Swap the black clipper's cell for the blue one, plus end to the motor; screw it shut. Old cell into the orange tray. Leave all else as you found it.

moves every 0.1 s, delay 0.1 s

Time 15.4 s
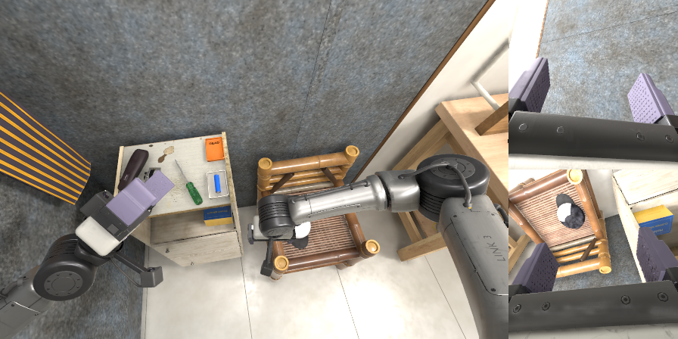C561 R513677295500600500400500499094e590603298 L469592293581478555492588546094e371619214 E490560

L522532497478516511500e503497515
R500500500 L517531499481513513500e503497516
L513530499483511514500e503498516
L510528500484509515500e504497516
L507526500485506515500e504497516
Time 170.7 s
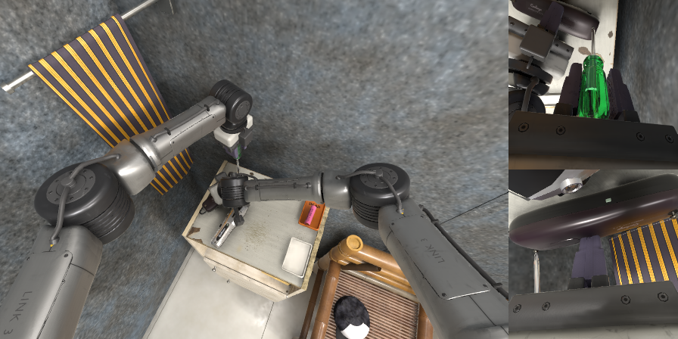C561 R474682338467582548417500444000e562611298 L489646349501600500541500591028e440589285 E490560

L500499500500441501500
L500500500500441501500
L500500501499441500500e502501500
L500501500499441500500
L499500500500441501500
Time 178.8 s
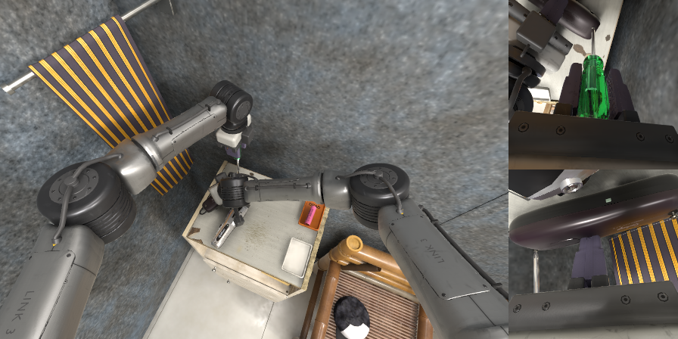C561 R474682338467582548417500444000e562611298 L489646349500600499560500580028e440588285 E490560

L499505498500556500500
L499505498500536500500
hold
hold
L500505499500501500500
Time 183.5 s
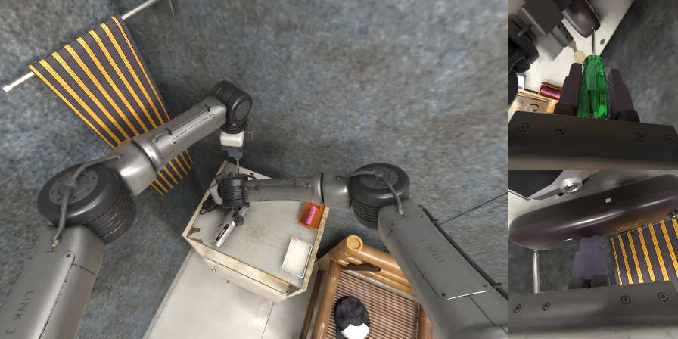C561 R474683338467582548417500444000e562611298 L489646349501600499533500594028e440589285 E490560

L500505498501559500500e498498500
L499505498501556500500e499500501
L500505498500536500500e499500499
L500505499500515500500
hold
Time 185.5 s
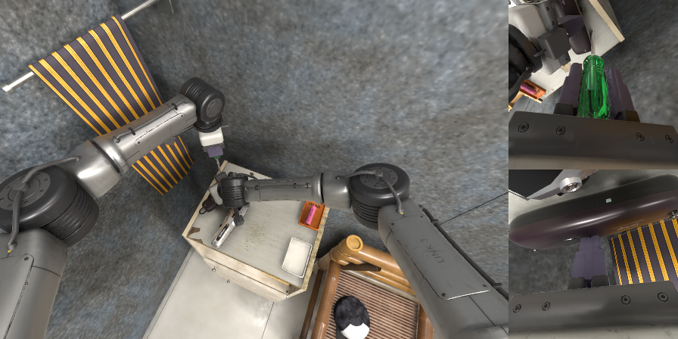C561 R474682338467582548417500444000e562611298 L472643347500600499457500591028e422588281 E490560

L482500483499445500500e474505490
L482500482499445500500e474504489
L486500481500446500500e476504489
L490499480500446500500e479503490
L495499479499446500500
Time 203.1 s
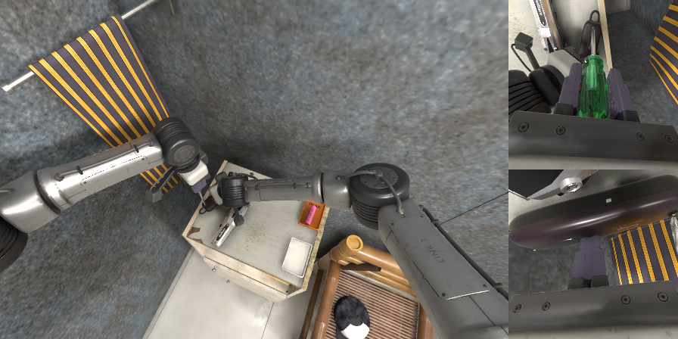C561 R474682338467582548417500444000e562611298 L463647324500600499416501555028e400589272 E490560

L499500499500439501500
L500501499500438500500e499505498
L499500499500438500500
L499500499499439500500
L500501499500443500500
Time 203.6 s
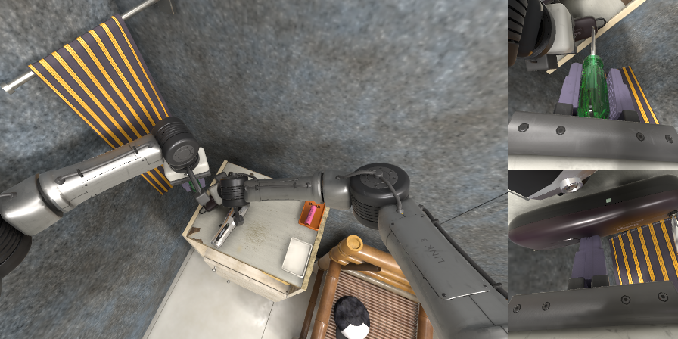C561 R474682338467582548417500444000e562611298 L462647323500600500414500449028e400592270 E490560

L500503499500463500500
L500505499
L500505500500501500500e501499501
L500505499500511500500e500497501
L501505499501530500500e500497501
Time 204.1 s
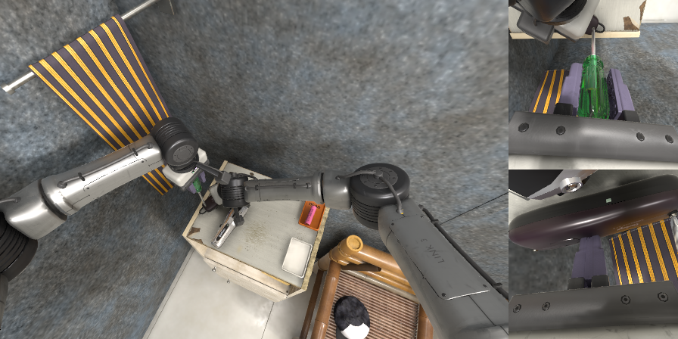C561 R474683338467582548417500444000e562611298 L462648323500600499441499419028e400593270 E490560

L501505499501550500500e500496501
L501505499501560500500e501496502
L501505500501561500500e500494502
L501505499501561500500e501493503
L501505499501562500500
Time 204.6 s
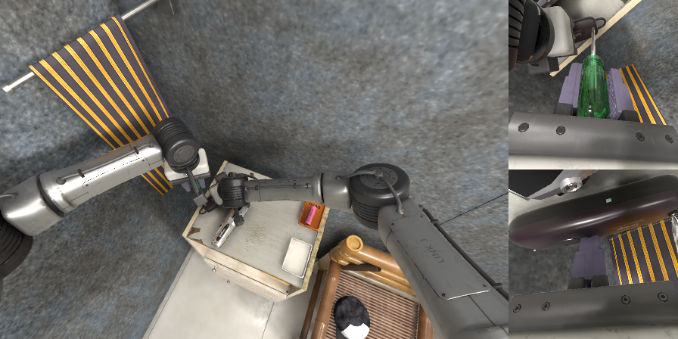C561 R474682338468582548417500444000e562611298 L462647324500600499400500496028e401590271 E490560

L501505499501562500500
L501505499500562500500
L501505499501562500500e500495501
L500505498501562499500e499493501
L500505498501562499500
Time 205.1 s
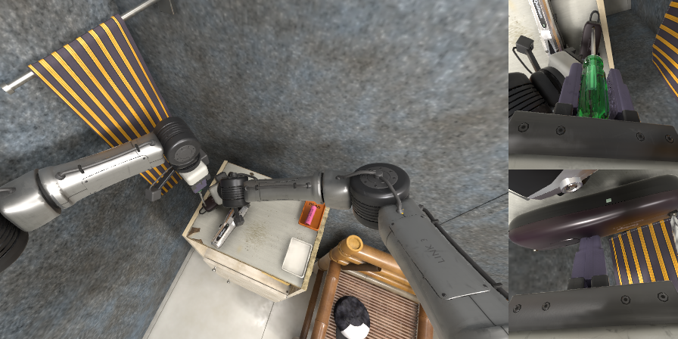C561 R474682338467582548417500444000e562611298 L463647323500600499451501587028e401587272 E490560

L501505498501562500500
L501505498501563500500
L500505498501563500500
L500505498501562499500e500495501
L500505499501562499500e500494501
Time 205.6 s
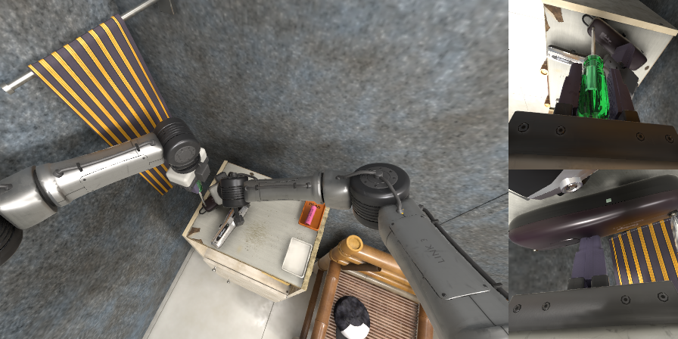C561 R474682338467582548417500444000e562611298 L463647323500600499556500583028e401584272 E490560

L500505499501562500500e502496502
L500505499501562500500e501498501
L499505498501562499500e499498500
L499505499501558499500e498499499
L500505499501538500500
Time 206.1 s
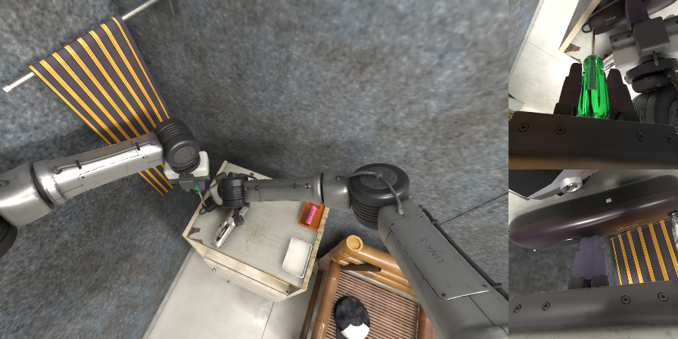C561 R474682338468582548417500444000e562611298 L462648323500600499598499479028e401582273 E490560

hold
hold
hold
L500502499
L500500499501497500500
L500499499500477500500
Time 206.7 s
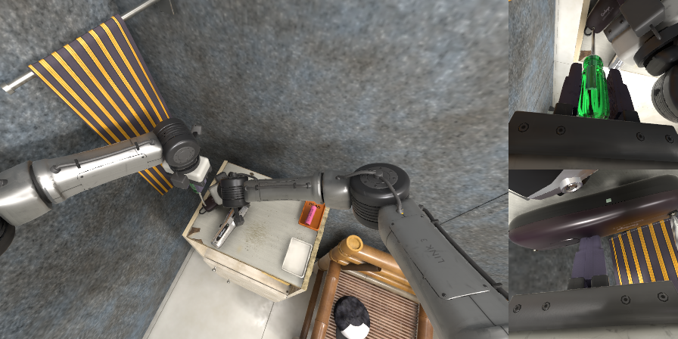C561 R474682338467582548417500444000e562611298 L462648323500600499595500468028e400582273 E490560

L501499500500454500500e500501500
L501500500500441500500
L501500500500438500500
L501500500500438500500e501503500
L501500500499439500500
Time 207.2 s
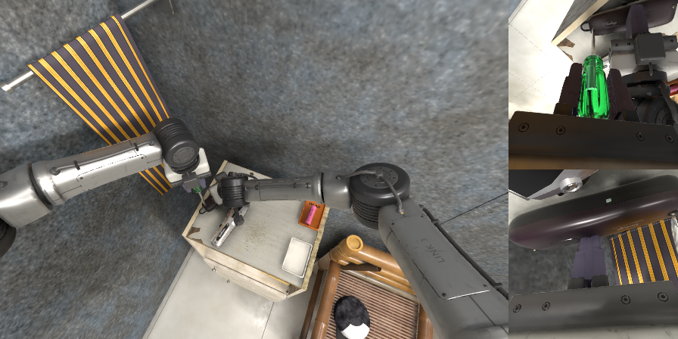C561 R474682338467582548417500444000e562611298 L463647323500600500585500553028e400584273 E490560

L500500501499439500500
L500501500499439501500e501504500
L500500500500438501500
L500500500500438501500
L500500500500438500500e500505499
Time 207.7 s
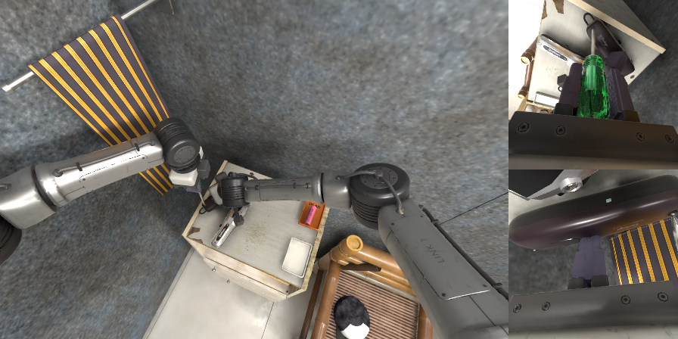C561 R474682338467582548417500444000e562611298 L463647323500600500479500598028e401586272 E490560

L500501500500439500500
L499500500500439500500
L499500500499439500500e500505499
L499500500499438500500
L500500500500438500500
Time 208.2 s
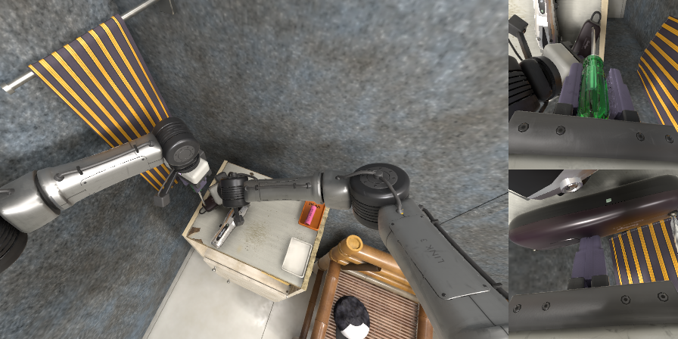C561 R474682338467582548417500444000e562611298 L462647324500600499406500535028e400589272 E490560

L499501499500438500500e499506498
L499500499500439500500
L500500499500439500500
L500501498499442501500e501506499
L500503499499463500500
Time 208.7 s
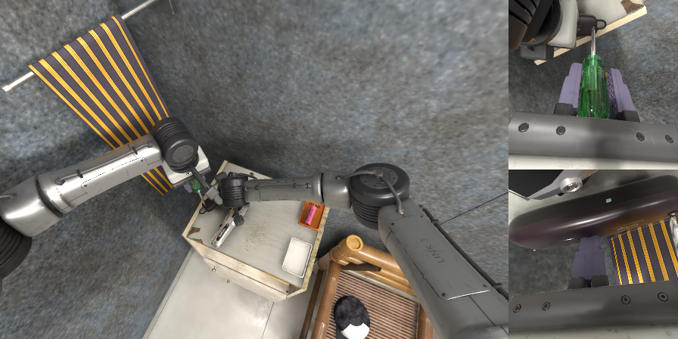C561 R474682338467582548417500444000e562611298 L462647323500600500427500431028e400593270 E490560

L500505500
L500505499500502500500
L500505499501511500500
L500505499501530500500
L501505500501549500500e501496502
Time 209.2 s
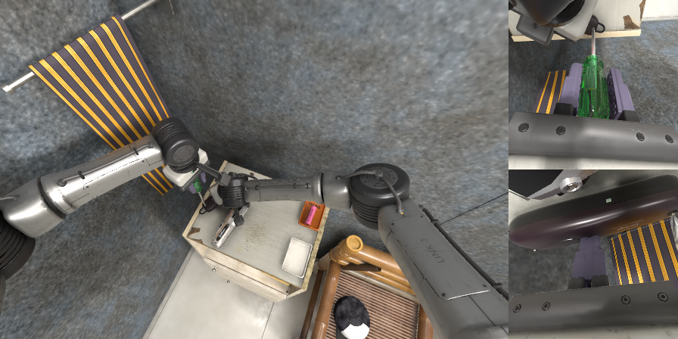C561 R474682338467582548417500444000e562611298 L462648323501600499429500430028e400593270 E490560

L501505500501559500500e501493503
L501505499501562500500e500493502
L501505499501562500500e500495501
L501505499501562500500e500495501
L501505499501562500500e500495501
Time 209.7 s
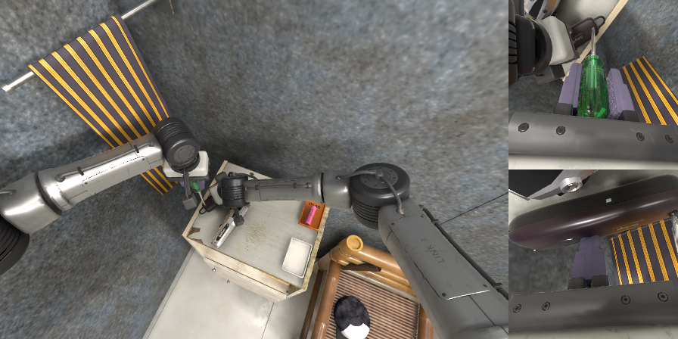C561 R474682338467582548417500444000e562611298 L463648324500600499402500518028e401589272 E490560

L501505499501562499500e500496501
L501505499501562500500e501498501
L501505499501562500500e501498501
L501505498501562500500e500495501
L500505498501562499500e500496501
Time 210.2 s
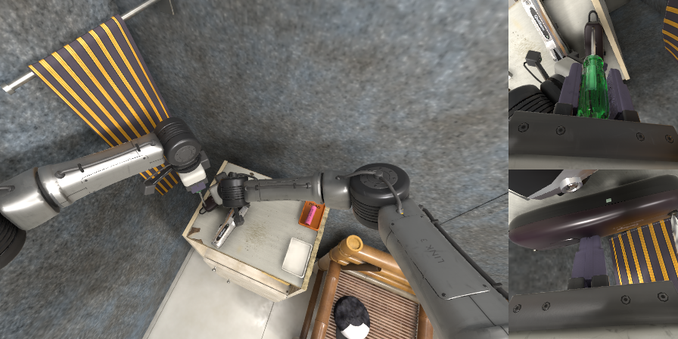C561 R474683338468582548417500444000e562611298 L463648323500600499472501596028e401586272 E490560

L500505498501562499500e499497500
L500505498501562500500e499497500
L500505498501562500500e501499501
L500505498501562500500e500499500
L500505498501561499500e499496500
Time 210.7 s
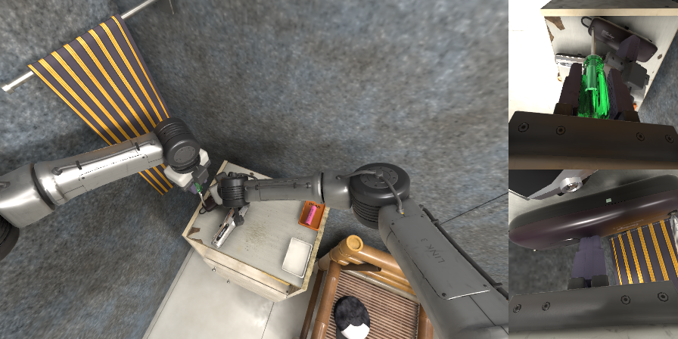C561 R474683338467582548417500444000e562611298 L463648323500600499580500560028e401584273 E490560

L499505499501562499500
L499505499501562500500
L500505499501558500500
L500505499501538500500
hold
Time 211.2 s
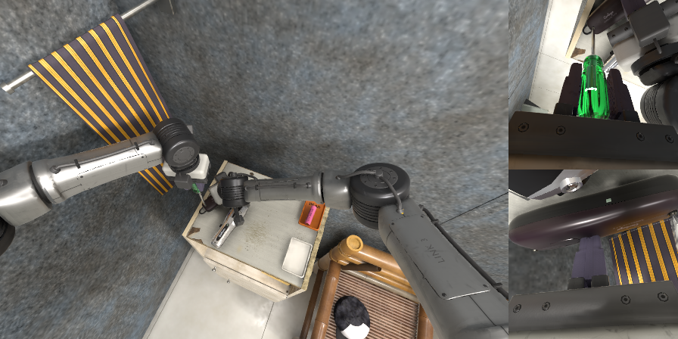C561 R474682338467582548417500444000e562611298 L462648323500600499595500469028e401582273 E490560

hold
hold
L500502499
L500500499500497500500
L500499499500476500500e501498501
L501499500500454500500
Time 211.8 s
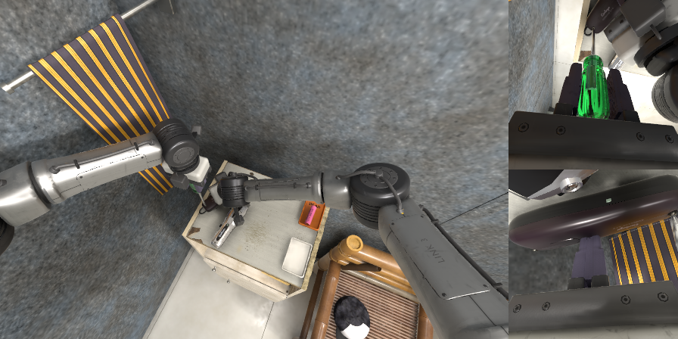C561 R474682338467582548417500444000e562611298 L462647323500600499596500472028e400582273 E490560

L501500500500442500500
L501501500500439501500e501504500
L501501500499438501500
L501501500499438500500e502502501
L500501500500438500500
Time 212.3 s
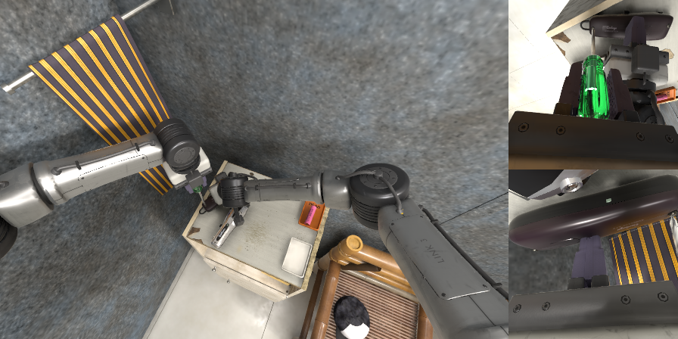C561 R474683338467582548417500444000e562611298 L463648323500600499571500570028e401584273 E490560

L500501499500438500500
L500500500500439500500
L500500500500439500500e500503500
L500500501499438500500
L500500501499438500500
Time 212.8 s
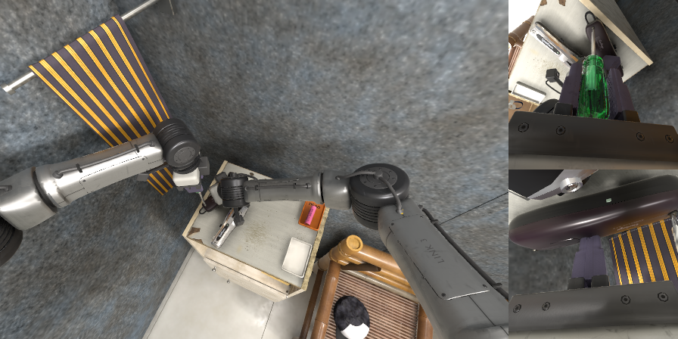C561 R474682338467582548417500444000e562611298 L463647323501600500458501591028e400586272 E490560

L500500500500439501500
L499500499500439501500e500504499
L499500500500439500500
L499500500500438500500e499505498
L500501499499438500500
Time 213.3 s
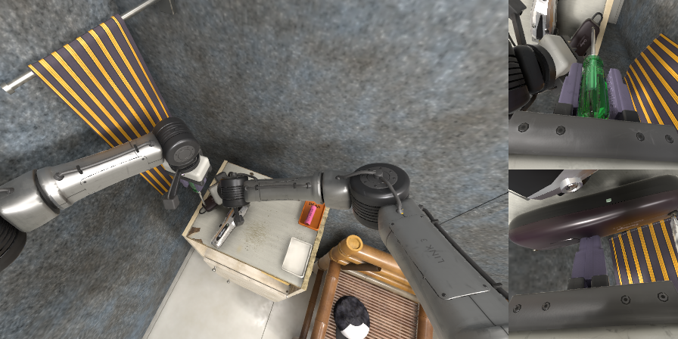C561 R474682338467582548417500444000e562611298 L462647324500600500401500513028e400589271 E490560

L500501499499439500500e499505498
L499500499500439500500
L499500499500442500500
L500503499500463500500
L500506499
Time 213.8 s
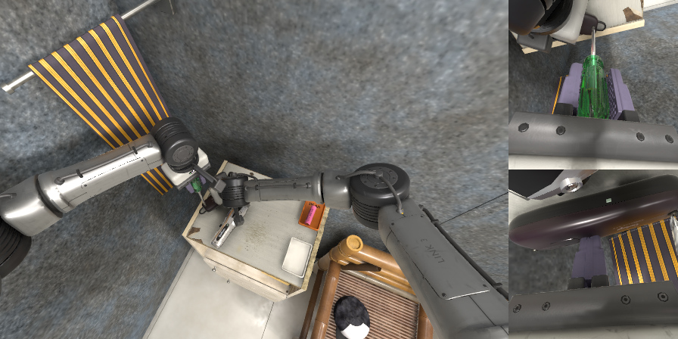C561 R474682338467582548417500444000e562611298 L462648323501600500440500420028e400592270 E490560

L500505499500502500500
L500505499500511500500e500497501
L501505499501530500500e501496502
L501505499501549500500e501495502
L501505499501559500500e501495502
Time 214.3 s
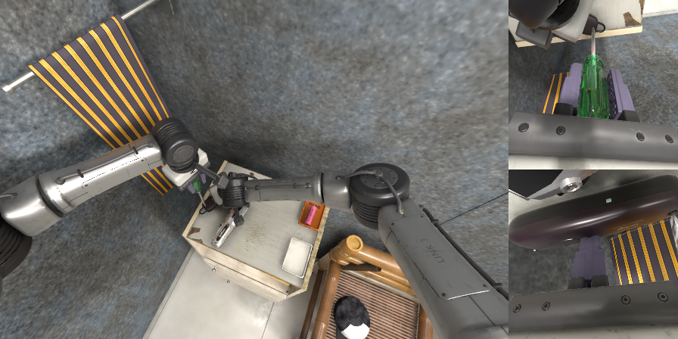C561 R474682338468582548417500444000e562611298 L462648323500600499423500437028e400591271 E490560

L501505500500561500500e502497502
L501505499500562500500e501495502
L501505499501562499500e500496501
L501505499501562499500e500496501
L501505499501562500500e500495501
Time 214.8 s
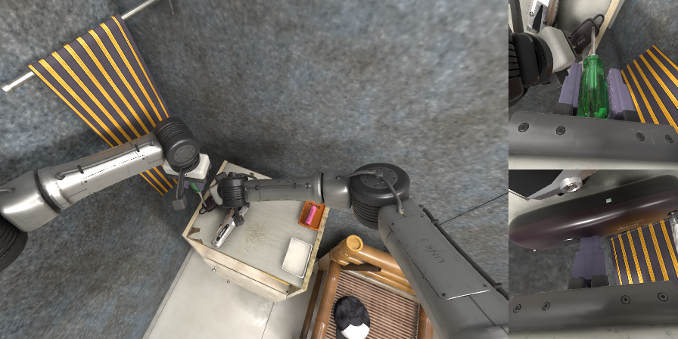C561 R474682338468582548417500444000e562611298 L462648324501600499408501539028e401587272 E490560

L501505498501562500500e500495501
L501505498501562500500
L500505498501562500500
L500505498501562500500
L500505498501562499500e500496501
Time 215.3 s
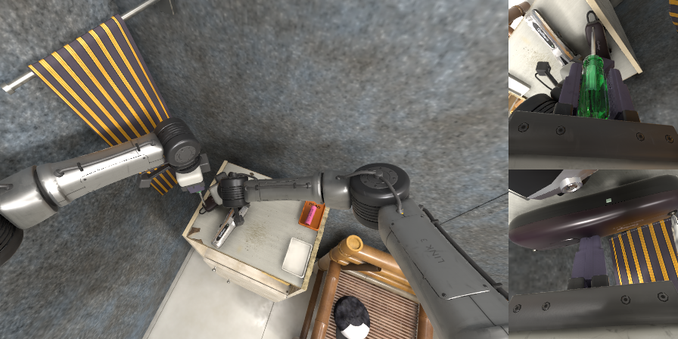C561 R474682338467582548417500444000e562611298 L463648323500600499493501600028e401585272 E490560

L500505499501562500500e500494501
L500505499501562500500e501497501
L500505498501562500500e501498501
L500505498501562500500e500499500
L500505498501562500500e500499500
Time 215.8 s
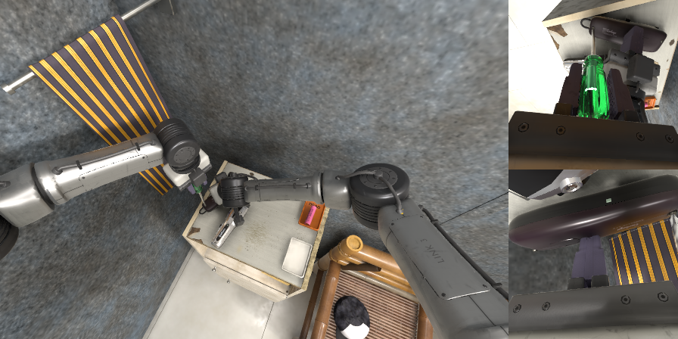C561 R474683338467582548417500444000e562611298 L463648323500600499586500552028e401583273 E490560

L499505499501562499500e499497500
L499505499501558499500e500497501
L500505499501538500500
L501505499501516500500
hold
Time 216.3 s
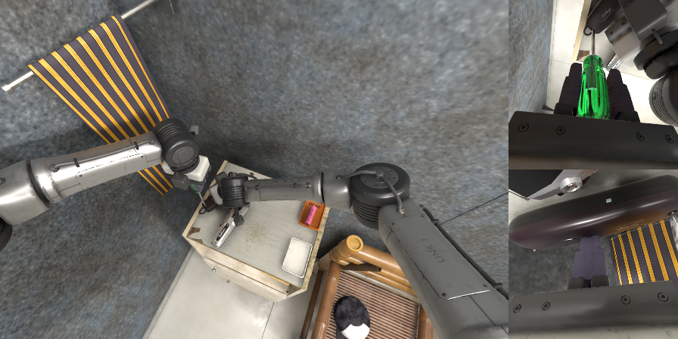C561 R474682338468582548417500444000e562611298 L462648323500600499595500468028e401581273 E490560

hold
L500503499
L500500499
R501502499 L500495499500499500500
R501500499500501500540 L501490500500493500500
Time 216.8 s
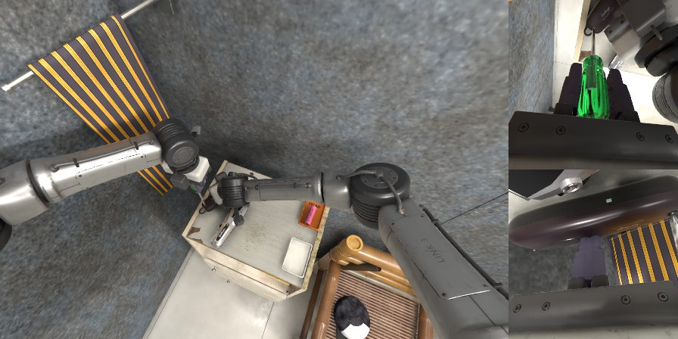C561 R474682338468582548417500444000e562611298 L462647323500600499595500468028e400580273 E490560

R501494500500501500540 L501488501500481500500
R501486500499503499540 L500490500500468500500
R503480499496507499540 L500492500500457501500
R507480496491511498540 L500494501500450501500e500497500
R514485492485517497540 L501495501499447500500e501496501
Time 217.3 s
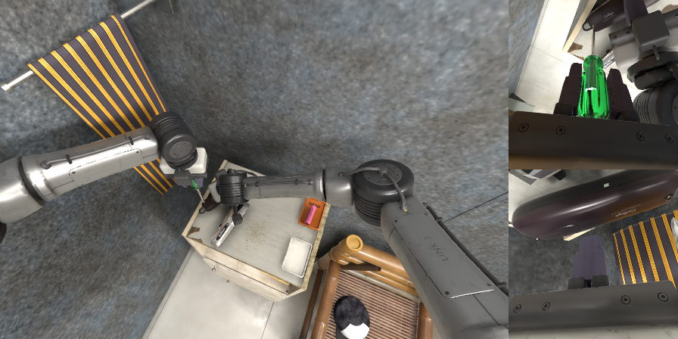C561 R476675337473585545412498452009e563608300 L462642323500600500596500529028e400579273 E490560

R520489488480522496540 L500494501499446500500
R522491485478525495532e504493503 L500494500500445500500
R523491484477526495500e504494503 L501494500500445501500
R523491484476526496500e507497501 L501494500500446500500
R525490484476526498500 L503492501500447500500
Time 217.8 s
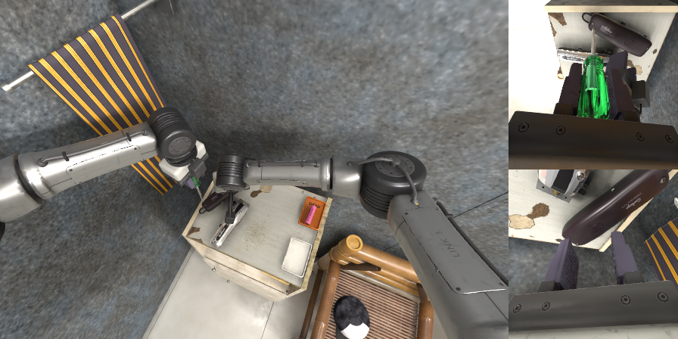C561 R486670331493598520401494491050e566604301 L463639323500600500538500592028e400578273 E490560

R528486484478526502500 L506490500500450500500
R530483483480526506500 L512489499499454500500e506495504
R534480484481527510500 L517485498499458500500
R535479484482527513500 L520483498499461500500
R536478484483528514500 L522483497499463499500
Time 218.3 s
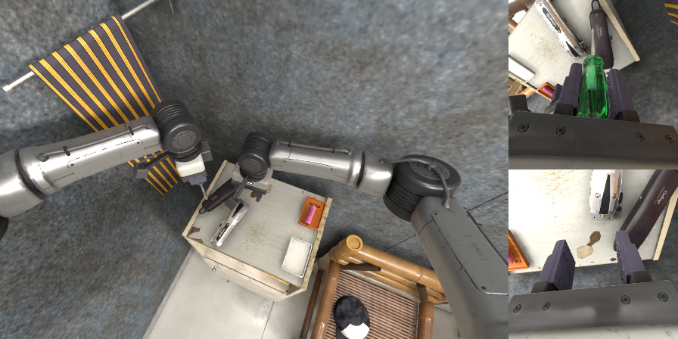C561 R501662322484598486409491541050e587607297 L468633323500600499456501590028e403576275 E490560

R535478484483528514500e558501478 L524487496499464498500
R535477485483528514500 L528495493497467493500
R535476486484528514500 L532504490496470488500e504512501
R534477486484527514500 L536512486496472483500e500520498
R532479487484525513500 L539515485496474480500e499526496
